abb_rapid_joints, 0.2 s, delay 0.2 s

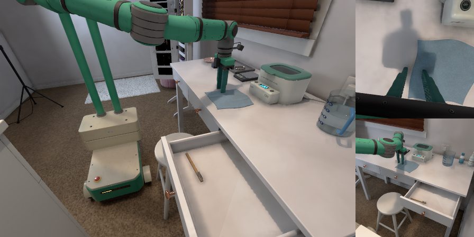R joints -50 73 -91 68 -106 83 33, 142 695 123, 1 0 -100, 100 -6 1, 40. Camera 869 281 505, -80 19 -57, 26 96 -5
MoveAbsJ [-50.2,72.9,-91.2,68.2,-105.8,82.8,33.3], vmax, fine, tool0;
g_MoveTo 39.5;

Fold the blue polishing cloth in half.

MoveAbsJ [-50.5,72.3,-91.5,67.3,-106.1,82.1,32.8], vmax, fine, tool0;
